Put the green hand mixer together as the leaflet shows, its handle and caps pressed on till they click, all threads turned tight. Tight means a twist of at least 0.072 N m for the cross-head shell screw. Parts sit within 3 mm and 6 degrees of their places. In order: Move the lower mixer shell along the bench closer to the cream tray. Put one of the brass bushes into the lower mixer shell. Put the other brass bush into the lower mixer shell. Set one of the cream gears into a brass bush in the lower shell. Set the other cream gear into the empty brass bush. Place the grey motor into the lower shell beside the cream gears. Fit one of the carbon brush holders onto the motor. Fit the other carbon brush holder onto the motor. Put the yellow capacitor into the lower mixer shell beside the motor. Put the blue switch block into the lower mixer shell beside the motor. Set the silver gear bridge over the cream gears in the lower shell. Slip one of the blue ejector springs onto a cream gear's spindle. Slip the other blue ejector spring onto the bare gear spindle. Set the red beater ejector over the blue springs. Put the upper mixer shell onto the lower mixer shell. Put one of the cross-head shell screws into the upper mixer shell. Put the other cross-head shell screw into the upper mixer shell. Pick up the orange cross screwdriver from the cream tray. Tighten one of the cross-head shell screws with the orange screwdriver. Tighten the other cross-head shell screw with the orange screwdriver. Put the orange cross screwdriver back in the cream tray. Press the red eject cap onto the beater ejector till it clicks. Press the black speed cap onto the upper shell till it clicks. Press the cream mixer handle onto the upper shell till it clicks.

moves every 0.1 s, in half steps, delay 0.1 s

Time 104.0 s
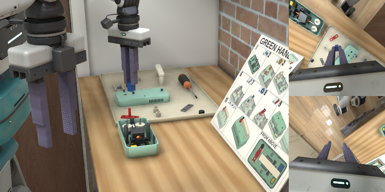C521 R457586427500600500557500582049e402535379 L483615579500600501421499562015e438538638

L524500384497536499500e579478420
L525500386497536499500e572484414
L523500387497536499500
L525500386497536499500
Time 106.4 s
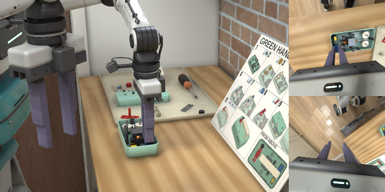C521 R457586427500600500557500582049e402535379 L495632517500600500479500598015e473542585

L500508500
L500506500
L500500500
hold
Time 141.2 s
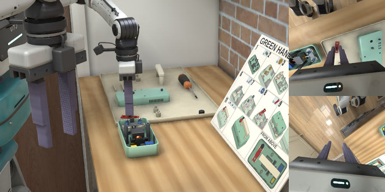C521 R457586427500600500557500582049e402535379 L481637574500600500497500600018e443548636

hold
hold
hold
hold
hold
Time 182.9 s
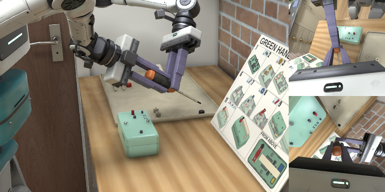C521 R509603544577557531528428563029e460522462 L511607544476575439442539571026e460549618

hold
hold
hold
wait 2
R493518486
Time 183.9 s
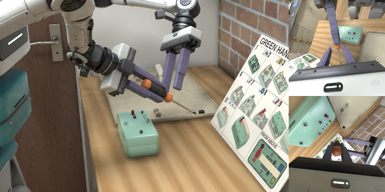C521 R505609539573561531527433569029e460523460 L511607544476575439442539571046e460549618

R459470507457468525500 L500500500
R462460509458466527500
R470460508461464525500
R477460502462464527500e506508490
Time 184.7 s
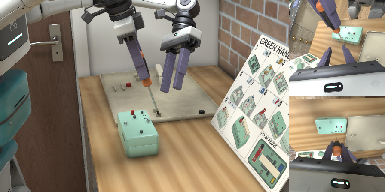C521 R494593538523596513492489599029e457517457 L511607544476575439442539571046e460549618

R505470478475454532500
R505494487483470519500
R506508490491486509500
hold
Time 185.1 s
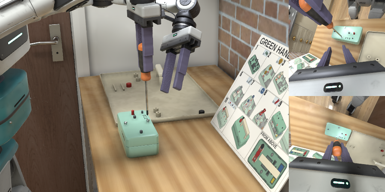C521 R495589534500600501465499594029e460524466 L511607544476575439442539571046e460549618

R501502497
hold
hold
R501500502
hold
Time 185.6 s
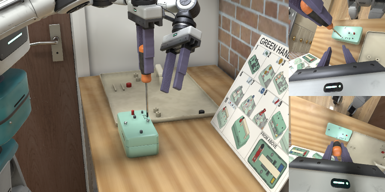C521 R495589533500600500464500593029e460525467 L511607544476575439442539571046e460549618

R500500500500498500500
hold
hold
hold
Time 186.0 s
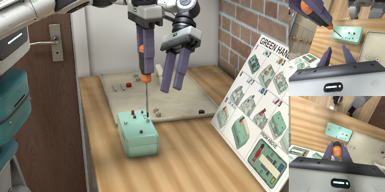C521 R495589534500600500463500593029e460525467 L511607544476575439442539571046e460549618

R500504500
R497510499
R497512499
R500512500
R502510499
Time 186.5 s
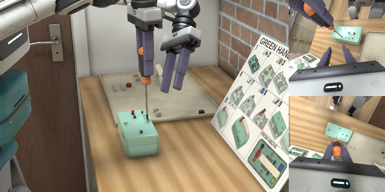C521 R495591534500600500464500593029e461526466 L511607544476575439442539571046e460549618

R499512498498508501500
R500514500498548501500
R500514500498590501500
R499512498501610502500
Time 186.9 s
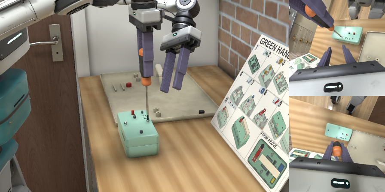C521 R495591534501600500478500598029e461525467 L511607544476576439442539571046e460549618

R499510498501614502500e491484504
R499510498501614502500e490482507
R498510501498614501500e489484510
R498510501500614500500e491484509
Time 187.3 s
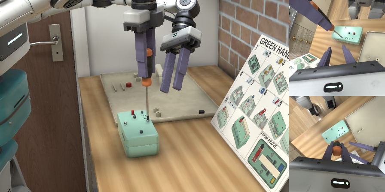C521 R495592533500600500558499581029e459522467 L511607544476576439442539571046e460549618

R498510501501614502500e490484507
R498510501501616502500
R499510503500616500500
R499510503500614500500
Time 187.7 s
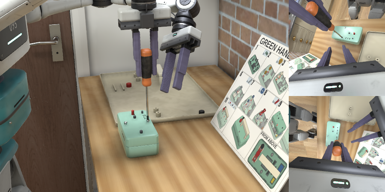C521 R495592533500600500600500509029e456518469 L511607544476576439442539571046e460549618

R499510503502614499500
R499510503502614499500
R501510502502614499500
R501510502500614500500e498500501
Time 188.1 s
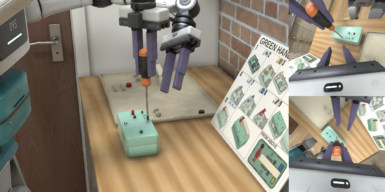C521 R495592533500600500572500430029e454514471 L511607544476576439442539571046e460549618

R501510502500614500500e502504499
R501510502502614499500e501502497
R501510502502616499500e500500500
R501510502500616500500e500500500
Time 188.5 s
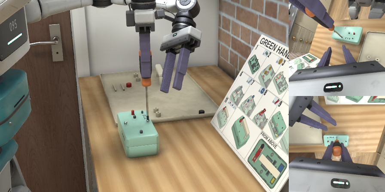C521 R495592533500600500494500400029e453514472 L511607544476576439442539571046e460549618

R503510501500614500500e505504497
R503510501500614500500e502502499
R503510501500614500500e500502500
R503510501499614498500e497498504
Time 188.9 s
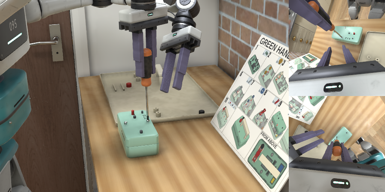C521 R495592533499600500420500439029e453514472 L511607544476575439442539571046e460549618

R502510499499606498500e500500500
R502500499500568500500e499500498
R502492499500518500500
R500490500500458500500
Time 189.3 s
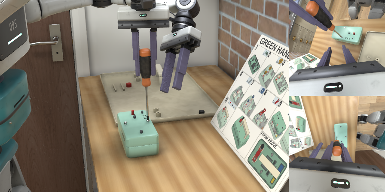C521 R495592534500600500400500506029e453514472 L511607544476575439442539571046e460549618

R500492500499410498500
R500498500500390500500
R500500500500388500500
R500502500500388500500
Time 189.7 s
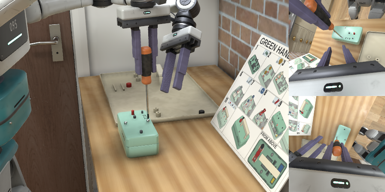C521 R495591534500600500412500453029e455516470 L511607544476575439442539571046e460549618

R499500498500388500500
R500500500500388500500
R500500500500388500500
R500500500500388500500
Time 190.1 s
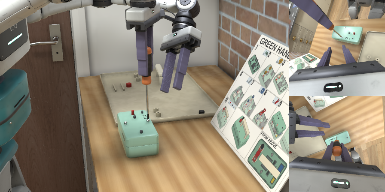C521 R495591533500600500477500403029e458520468 L511607544476575439442539571046e460549618

R500500500500388500500
R500500500500386500500
R500500500500386500500
R500500500500388500500e505510497
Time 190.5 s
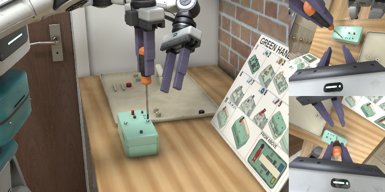C521 R495591533500600500559500419029e460524467 L511607544476575439442539571046e460549618

R500500500500388500500
R500500500500386500500
R500500500500386500500e502504499
R500500500500388500500
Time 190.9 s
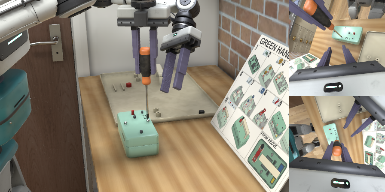C521 R495591533500600500600500491029e462527466 L511607544476575439442539571046e460549618

R500498500500388500500
R500500500498388501500
R500500500498388501500
R501500502500386500500
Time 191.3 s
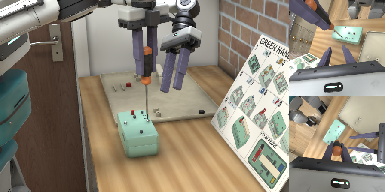C521 R495591533500600500572500569029e462529466 L511607544476575439442539571046e460549618

R501500502500394500500
R500500500500434500500
hold
hold
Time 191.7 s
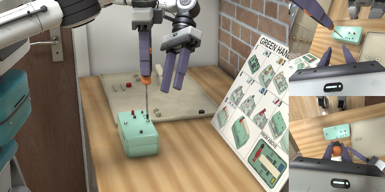C521 R495591534500600500510500600029e463532466 L511607544476575439442539571046e460549618

R500500500500500500500
hold
R500502500
R500510500
R499516498500508500500
R497514499500546500500
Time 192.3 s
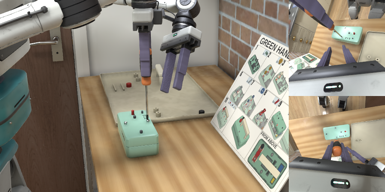C521 R495592534500600500508500600029e463532466 L511607544476575439442539571046e460549618

R499512498500590500500
R500512500501610502500e496488502
R500512500501614502500
R500512500501614502500
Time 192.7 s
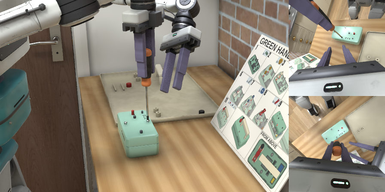C521 R495592533501600500560499580029e463531466 L511607544476575439442539571046e460549618

R500512500501614502500
R498512501501614502500
R498512501500614500500
R498512501500614500500
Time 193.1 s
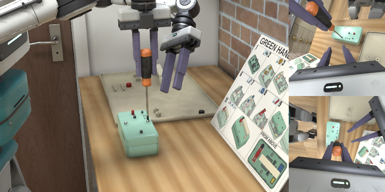C521 R495592533500600500600500507029e462528466 L511607544476575439442539571046e460549618

R501512502501614502500e493484503
R501512502501614502500
R499512503500614500500
R499512503500614500500
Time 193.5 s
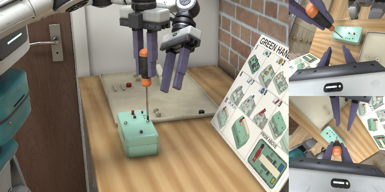C521 R495592533500600500571500430029e460524467 L511607544476576439442539571046e460549618

R501510502500614500500
R501512502500614500500
R501512502502614499500
R501510502502614499500
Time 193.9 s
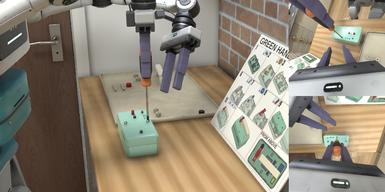C521 R495592533500600500493500400029e458521468 L511607544476575439442539571046e460549618

R501510502500614500500e486480511
R501510502500614500500e483478515
R501510502499614498500
R501510502500614500500
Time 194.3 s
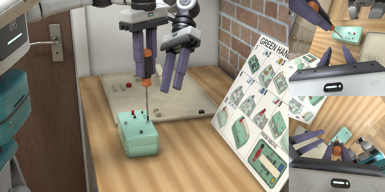C521 R495592533500600500420500440029e455516470 L511607544476575439442539571046e460549618

R503510501500606500500
R501500502500568500500e497496504
R500492500500518500500
R502490499500458500500
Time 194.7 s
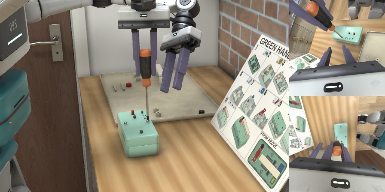C521 R495592534500600500400500506029e453514472 L511607544476575439442539571046e460549618

R500494500500410500500
R500498500500390500500
R500500500500388500500
R500500500500388500500
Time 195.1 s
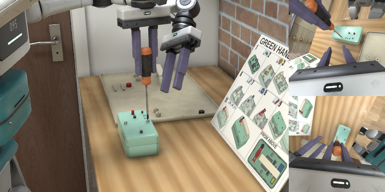C521 R495591533500600500412500453029e455516470 L511607544476575439442539571046e460549618

R500500500500388500500
R500500500500388500500
R500500500500388500500
R499500498500388500500
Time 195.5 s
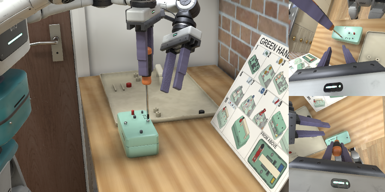C521 R495591533500600500477500403029e458521468 L511607544476575439442539571046e460549618

R500500500502386499500
R500500500500386500500
R500500500500388500500
R500500500500388500500
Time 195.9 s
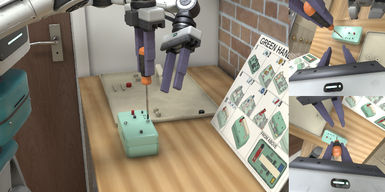C521 R495591533500600500559500419029e460525467 L511607544476575439442539571046e460549618

R500500500500388500500
R500500500500388500500e500502500
R500500500500386500500
R500498500500386500500
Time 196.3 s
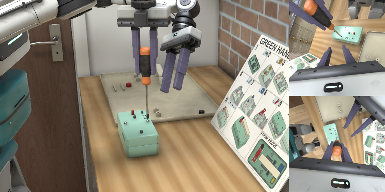C521 R495591533500600500600500491029e461527466 L511607544476575439442539571046e460549618

R500500500500388500500
R502500499500388500500
R500500500498386501500
R500500500498386501500
